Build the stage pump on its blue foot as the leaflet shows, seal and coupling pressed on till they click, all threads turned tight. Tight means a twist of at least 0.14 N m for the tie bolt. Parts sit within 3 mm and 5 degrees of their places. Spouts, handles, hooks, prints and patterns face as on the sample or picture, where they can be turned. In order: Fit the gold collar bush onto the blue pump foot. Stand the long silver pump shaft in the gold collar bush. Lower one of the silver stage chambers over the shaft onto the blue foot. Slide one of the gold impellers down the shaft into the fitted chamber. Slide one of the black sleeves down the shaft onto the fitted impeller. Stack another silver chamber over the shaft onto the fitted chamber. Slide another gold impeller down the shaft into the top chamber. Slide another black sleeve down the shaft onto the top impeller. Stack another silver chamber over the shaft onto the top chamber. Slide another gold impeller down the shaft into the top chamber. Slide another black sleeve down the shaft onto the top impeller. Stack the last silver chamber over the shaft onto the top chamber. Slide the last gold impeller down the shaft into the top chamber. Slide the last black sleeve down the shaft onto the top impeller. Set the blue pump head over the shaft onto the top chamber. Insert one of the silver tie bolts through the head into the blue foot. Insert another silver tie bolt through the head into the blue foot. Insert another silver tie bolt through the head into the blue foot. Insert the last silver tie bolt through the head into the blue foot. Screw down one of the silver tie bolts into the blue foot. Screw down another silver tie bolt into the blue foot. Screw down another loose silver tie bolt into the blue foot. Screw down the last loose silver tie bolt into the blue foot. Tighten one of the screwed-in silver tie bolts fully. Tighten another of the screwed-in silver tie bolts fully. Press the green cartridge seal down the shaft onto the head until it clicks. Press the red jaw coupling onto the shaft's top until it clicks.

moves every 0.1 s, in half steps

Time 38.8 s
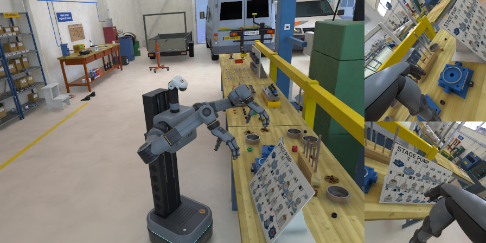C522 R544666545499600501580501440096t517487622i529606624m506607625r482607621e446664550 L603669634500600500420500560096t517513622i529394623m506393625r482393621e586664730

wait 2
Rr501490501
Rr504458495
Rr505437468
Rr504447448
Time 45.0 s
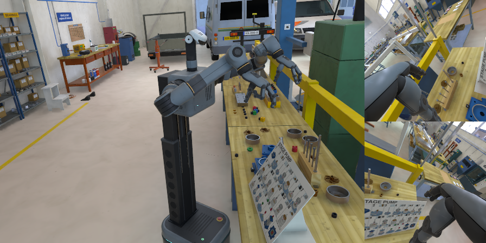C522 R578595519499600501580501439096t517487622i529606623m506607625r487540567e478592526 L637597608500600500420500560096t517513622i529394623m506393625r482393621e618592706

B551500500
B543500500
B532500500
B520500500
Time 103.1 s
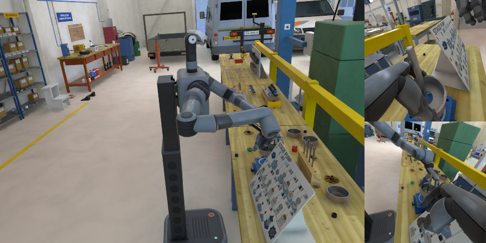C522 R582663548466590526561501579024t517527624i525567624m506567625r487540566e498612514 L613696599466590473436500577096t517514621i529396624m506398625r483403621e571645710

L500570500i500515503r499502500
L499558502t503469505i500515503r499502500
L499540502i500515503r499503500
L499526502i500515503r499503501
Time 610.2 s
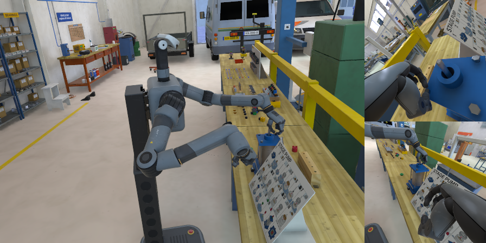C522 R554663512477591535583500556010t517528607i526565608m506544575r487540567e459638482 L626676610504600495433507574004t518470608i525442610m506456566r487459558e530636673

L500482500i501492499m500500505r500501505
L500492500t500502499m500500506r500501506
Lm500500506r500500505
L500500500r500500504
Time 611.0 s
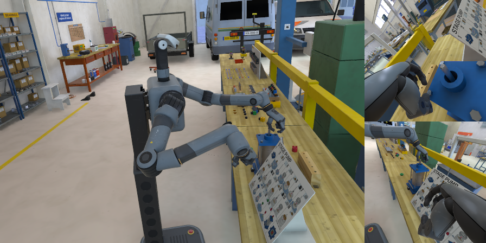C522 R554663512477591535583500556010t517528607i526565608m506544575r487540567e459638482 L626674611505600495425507566009t518472607i526436608m506456574r487460566e530636673

L497508501499478497500
L500510500500488500500
L500512500
L500514500
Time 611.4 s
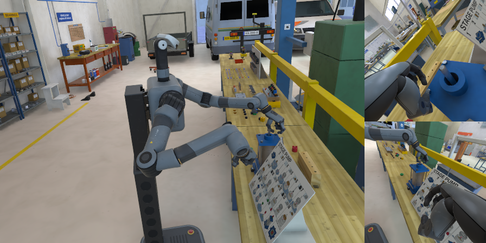C522 R554663512477591535583500556010t517528607i526565608m506544575r487540567e459638482 L626676611506600496418507557009t518472607i526436609m506456575r487460567e528639673

L500512500i500502500
L500510500t500496500i500505500
L501508498
L502506497500502500500i500505500
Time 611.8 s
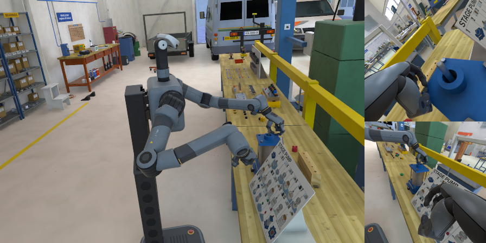C522 R554663512477591535583500556010t517528607i526565608m506544575r487540567e459638482 L626679611506600496418507557005t518469607i525439609m506456575r487460567e528640673

L501500498500506500500t500498500i500505500
L500500500500506500500t500503500i500505500
L502500501500506500500i500505500
L500500500500508500500t501494497i500506496m500500499r500500499
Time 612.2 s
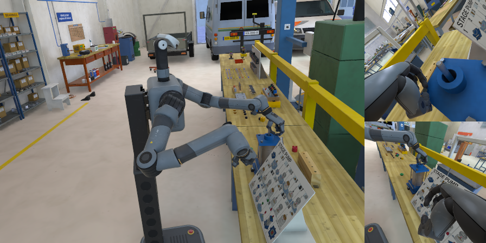C522 R554663511477591535583500556010t517528607i526565608m506544575r487540567e459638482 L627679610506600496421507561004t518470607i525444609m506456575r487460567e528639672

L499500502500508500500t502484493i499513490m500500497r500500497
L499500502500522500500t503476488i498519484
L500500500500540500500m500500497r500500497
L500502500500550500500t503476488i498522484m500500497r500500497
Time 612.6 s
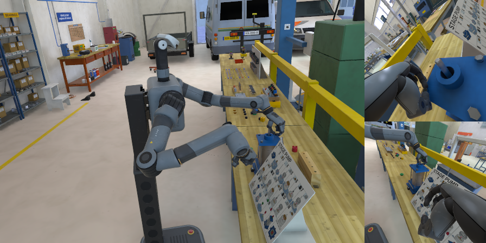C522 R553663512477591535583500556010t517528607i526565608m506544575r487540567e459638482 L627679610505600495432507573001t518468607i525444609m506456572r487460564e530636672

L500502500500554500500t503476487i498522483m500500497r500500497
L500502500500554500500m500500497r500500497
L501504498500552500500t502476486m500500497r500500497
L499504497500536500500
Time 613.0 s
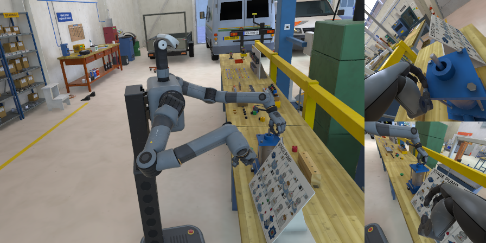C522 R553663512477591535583500556010t517528607i526565608m506544575r487540567e459638482 L627678610503600494464507593002t520468608i525444610m506456568r487460560e536629665

L500504500500516500500m500500497r500499497
L500504500
Lm500500497
Lt501479488i499520485r500499499
L500502500t500491496i499509495m500499500
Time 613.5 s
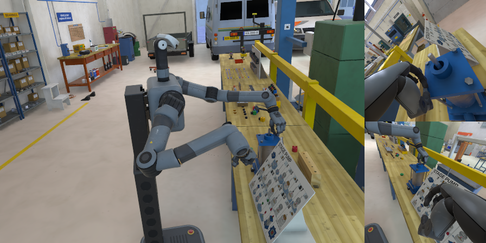C522 R553663512477591535583500556010t517528607i526565608m506544575r487540567e459638482 L626678610502600493471507595002t520468608i525444610m506456564r487459557e537627663

L500498500t500501500i500499500m500500502r500500501
L499494502r500501501
L499490502t500502500i500498500
L501482503t500503500i500497500
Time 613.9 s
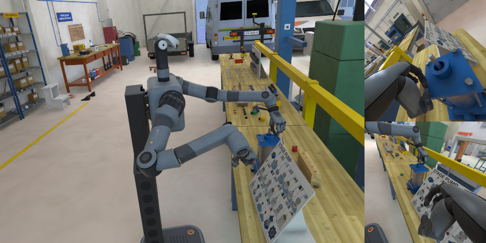C522 R554663511477591535583500556010t517528607i526565608m506544575r487540567e459639482 L626677610502600493471507595003t520469608i525443610m506456566r487459558e537627664

L499476502t499505500i500493500m500500502r500500502
L499480502t498504500i501492500m500500505r500501505
Lt498501500i501495499m500500506r500501506
Lt498499500m500500506r500500506
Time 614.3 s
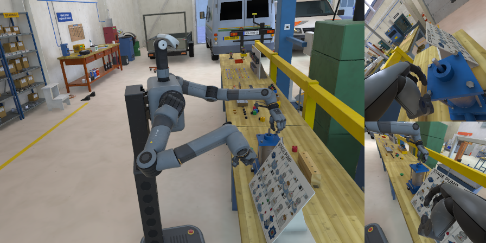C522 R554663511477591535583500556010t517528607i526565608m506544575r487540567e459638482 L626674610502600493471507595011t519474608i526435610m506456570r487460562e537626665

hold
hold
L500490500m500500501r500500501
L497478501r500500501
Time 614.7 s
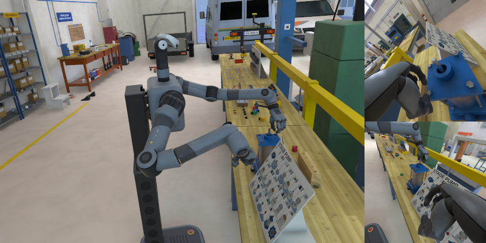C522 R554663511477591535583500556010t517528607i526565608m506544575r487540567e459638482 L626673610502600493471507595010t518472608i526435609m506456574r487460566e537626665

L491466508499500502500
L477460519498498503500
L459464539497494505500
L440474555498490508500e457520586
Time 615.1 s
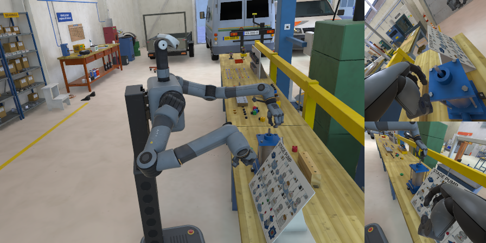C522 R554663511476591535583500556010t517528607i526565608m506544575r487540567e459638482 L622666614501600493469507595010t518472608i526435609m506456574r487460567e534627673

L426486568497488510500
L417494575496488511500
L416500576494488510500
L416500576494488510500
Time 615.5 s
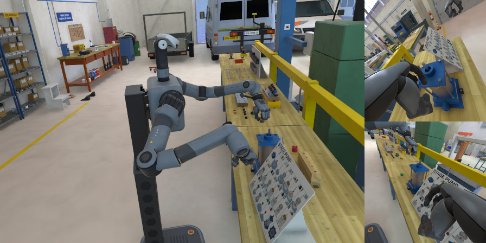C522 R554663512476591535583500556010t517528607i526565608m506544575r487540567e459638482 L605663629495599490460508591010t518472608i526435609m506456574r487460567e520633693

L416500576495488513500
L416500576495488513500
L416500576496488511500
L415500578496488511500
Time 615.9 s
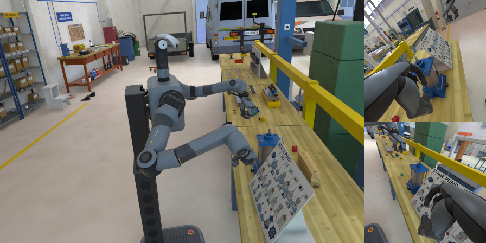C522 R554663512476591535583500556010t517528607i526565608m506544575r487540567e459638482 L587663645489598485451507587010t518472608i526435609m506456574r487460567e501635707

L415500578495488513500
L416500576495486513500
L416500576496486511500e401468540
L417500579496488511500e399460534
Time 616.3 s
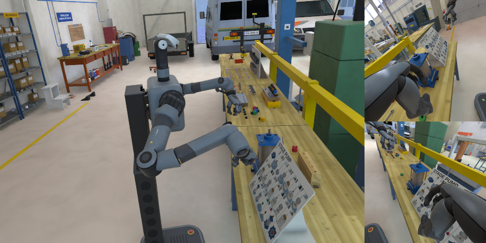C522 R554663512476591535583500556010t517528607i526565608m506544575r487540567e459638482 L568663661483597481442506581010t518472608i526435609m506456574r487460567e480630717

L417500579496488511500e403460524
L415500578496488511500
L416500576496488511500
L417500579494488510500
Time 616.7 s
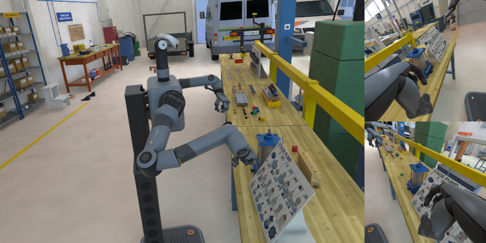C522 R554663512476591535583500556010t517528607i526565608m506544575r487540567e459638482 L550663677478595476434504575010t518472608i526435609m506456574r487460567e459622721

L417500579494486510500
L417500579496486511500
L423500573496488511500
L432500565497490510500
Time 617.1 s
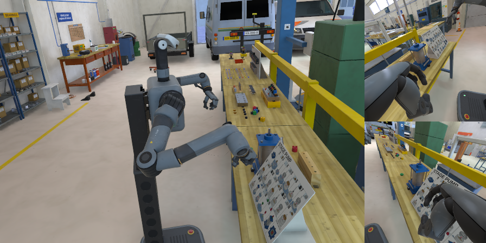C522 R553663512477591535583500556010t517528607i526565608m506544575r487540567e459638482 L533663693474592470427502569010t518472608i526435609m506456574r487460567e441621717

L451500548498492508500
L468500532
L486500517498498503500
hold
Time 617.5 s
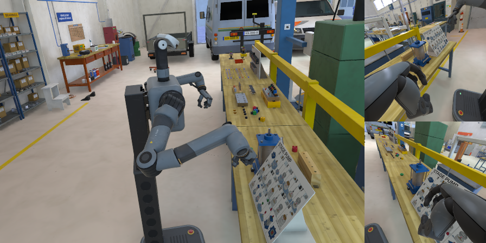C522 R554663512477591535583500556010t517528607i526565608m506544575r487540567e459638482 L525663700472591468425500566010t518472608i526435609m506456574r487460567e435622714

L501500503
hold
hold
R500494500e500494500 L500494500e500492500
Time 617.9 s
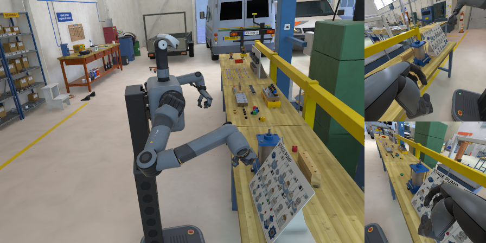C522 R554663512477591535583500556010t517528607i526565608m506544575r487540567e459638482 L525663700472590468425500566010t518472608i526435609m506456574r487460567e436622715

R500482500e500480500 L500482500e500480500
R500466500e500466500 L500466500e500464500
R500454500e501458498 L500454500e500458500
R500448500e501456498 L498448499e500458500
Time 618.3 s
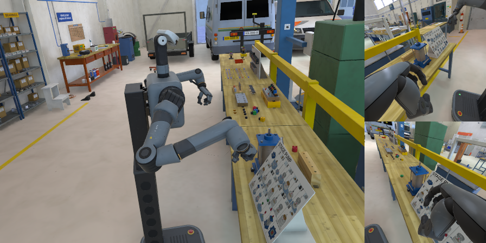C522 R554656512477591535583500556010t517528607i526565608m506544575r487540567e459632482 L525656700472590468424500566010t518472608i526435609m506456574r487460567e436615715

R500450500e501458498 L498450499e500458500
R500456500e500460500 L500458500e500458500
R500462500e500460500 L500462500e500460500
R500464500e499460502 L500462500e500460500
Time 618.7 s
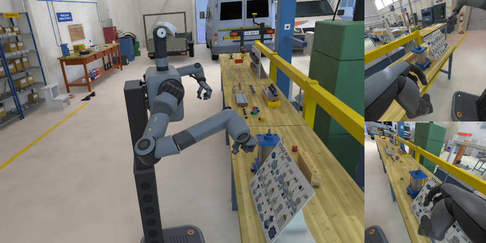C522 R554647512477591535583500556010t517528607i526565608m506544575r487540567e459623482 L525646700472590468424500566010t518472608i526435609m506456574r487460567e436606715

R500460500e500458500 L500460500e500458500
R500456500e500458500 L500458500e500458500
R498460499e500458500 L500460500e500458500
R500470500e498460503 L500470500e500460500
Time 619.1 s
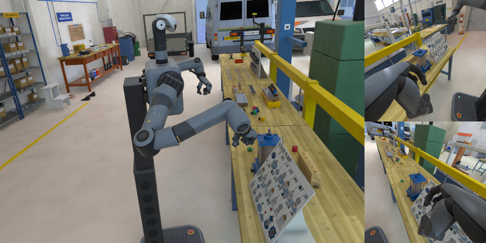C522 R554638512477591535583500556010t517528607i526565608m506544575r487540567e459614482 L525637700472590468424500566010t518472608i526435609m506456574r487460567e436597715

R500484500e498474503 L500484500e500474500
hold
hold
hold
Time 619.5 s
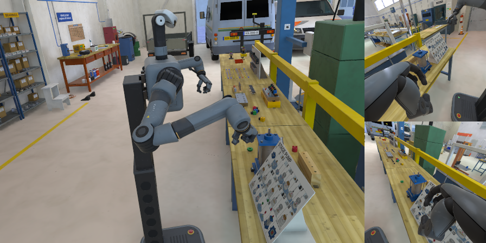C522 R554636512477591535583500556010t517528607i526565608m506544575r487540567e459611482 L525635700472590468424500566010t518472608i526435609m506456574r487460567e436594715

hold
B498500500
B488500500
B473500500
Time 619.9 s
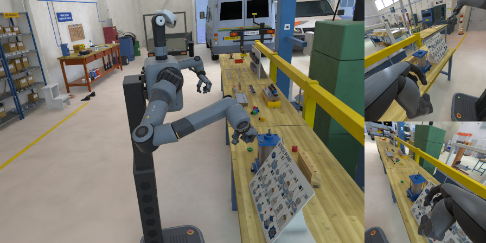C522 R553636511476591535583500556010t517528607i526565608m506544575r487540567e457611482 L524635700471590468425500566010t518472608i526435609m506456574r487460567e434594714

B460500500
B458500500
B465500500
B481500500
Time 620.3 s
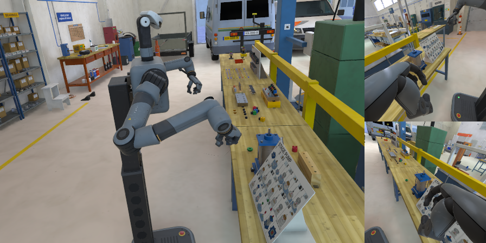C522 R533635508477591535583499556010t517528607i526565608m506544575r487540567e441611479 L505634697472591468425500566010t518472608i526435609m506456574r487460567e418594712

hold
hold
hold
hold
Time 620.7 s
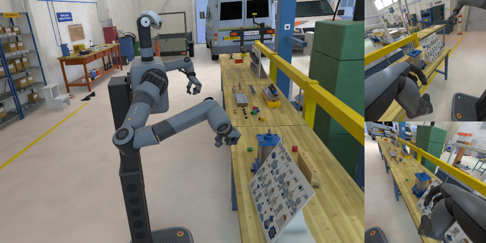C522 R537636509476591535583501556010t517528607i526565608m506544575r487540567e440611479 L508636698471590468424499566010t518472608i526435609m506456574r487460567e417594712

hold
hold
hold
hold
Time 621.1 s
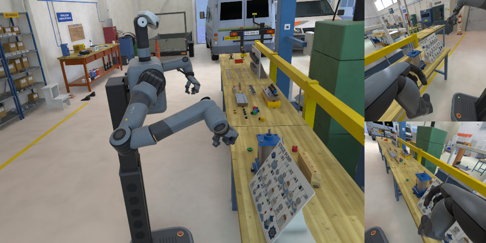C522 R533635508477591535583500556010t517528607i526565608m506544575r487540567e440611479 L504635697472591468425500566010t518472608i526435609m506456574r487460567e417594712

hold
R515504506500502500500
R520504509498504499500t500502500i500499500
R537506517495508497500t501504499i500496499m500500498r500500498
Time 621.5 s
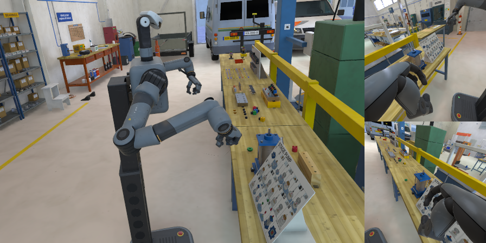C522 R537636510477591535584500555010t517528607i526565608m506544575r487540567e442611478 L506635697472590468425500566010t518472608i526435609m506456574r487460567e417594712

R558512527493512496500t500501500i500499500m500499500r500499500
R580518537490514497500t500499501i500500501m500500501r500500501
R594520541490516497500t500498501m500500501r500500501
R598520543491516495500
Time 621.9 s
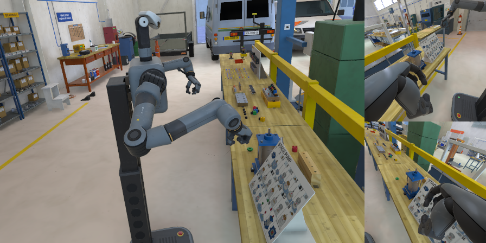C522 R553640516482593531589502546009t517529608i526564609m506544575r487540567e454611475 L506635697472590468425500566010t518472608i526435609m506456574r487460567e417594712

R595520543490518494500
R591518543490518494500
R590518545490518494500
R588520551490518494500
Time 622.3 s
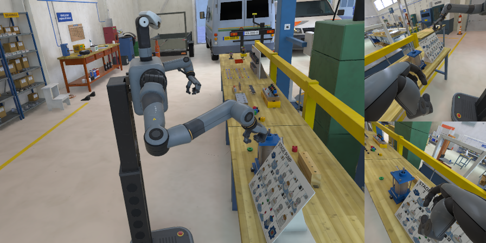C522 R573645525488596526594502535009t517528608i526564609m506544575r487540567e472611476 L506635697472590468425500566010t518472608i526435609m506456574r487460567e417594712

R586520559490518494500
R581518568490518494500
R572518576490518494500
R566518582490516494500
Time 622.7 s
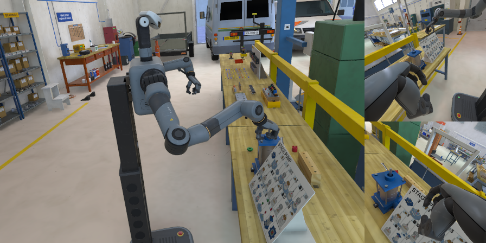C522 R590649539494598519597502522009t517528608i526564609m506544575r487540567e490616483 L506635697472590468425500566010t518472608i526435609m506456574r487460567e417594712

R565518584490516494500
R560518583490518494500
R552522586490518494500
R533532586490518494500
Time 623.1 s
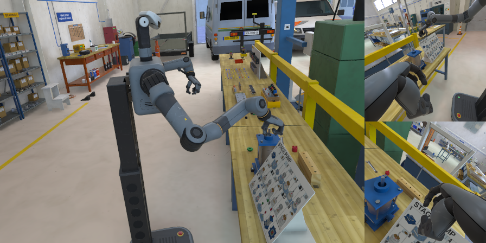C522 R603653556499599512600500510009t517528608i526564609m506544575r487540567e505621498 L506635697472590468425500566010t518472608i526435609m506456574r487460567e417594712

R512540588490518494500
R492546590490518494500
R478550589490516494500
R475548580491514495500
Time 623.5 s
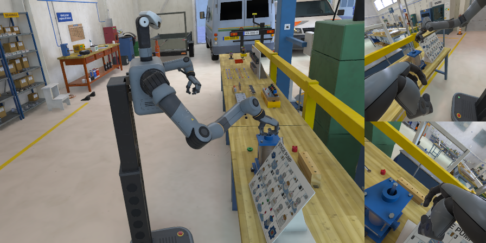C522 R603663574504600503600496497009t517528608i526564609m506544575r487540567e510627513 L506635697472590468425500566010t518472608i526435609m506456574r487460567e417594712

R477542568493514496500
R484530548495510497500
R490518529497506498500
R496508511
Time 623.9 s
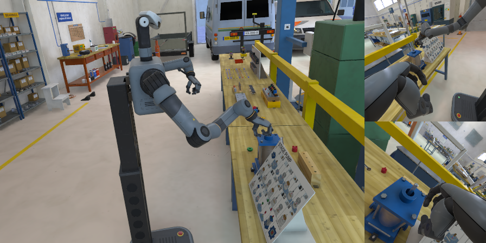C522 R600670585506600499599494490009t517528608i526564609m506544575r487540567e510631523 L506635697472590468425500566010t518472608i526435609m506456574r487460567e417594712

hold
hold
hold
hold
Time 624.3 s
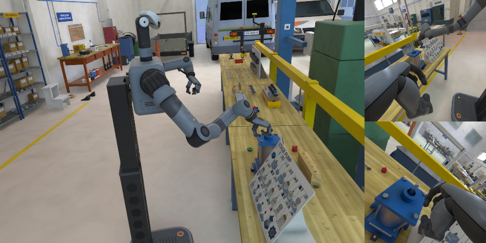C522 R600670586506600499599494490009t517528608i526564609m506544575r487540567e510631523 L506635697472590468425500566010t518472608i526435609m506456574r487460567e417594712

hold
R497512505
R495522509
R496524507
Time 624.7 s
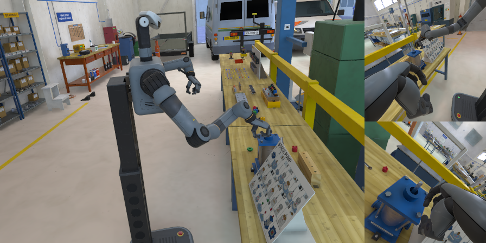C522 R599673587506600498599494490009t517528608i526564609m506544575r487540567e509631524 L506635697472590468425500566010t518472608i526435609m506456574r487460567e417594712

R499518502
R500514500
R500512500
R500510500
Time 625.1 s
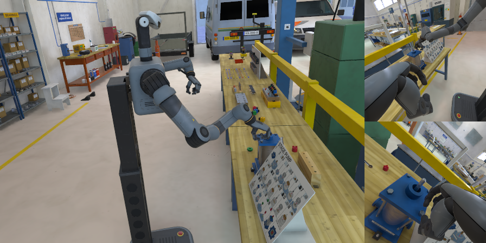C522 R599676587506600499599494490009t517528608i526564609m506544575r487540567e509632524 L506635697472590468425500566010t518472608i526435609m506456574r487460567e417594712

R500510500
R500510500
R500510500t500503500i500497500
R500508500t500505500i500495500
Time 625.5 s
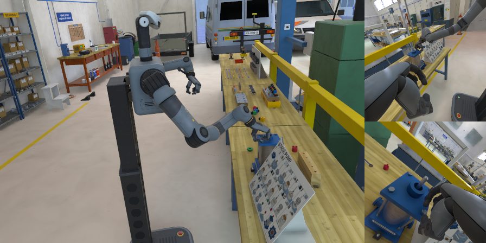C522 R599678587506600499599494490007t517529608i525563609m506544575r487540567e508632525 L506635697472590468425500566010t518472608i526435609m506456574r487460567e417594712

R503506499i500495500
R503502499500502500500i500495500
R503500499500504500500t500497500i500499500
R501500498500506500500t501506496i499492495m500500499r500500499
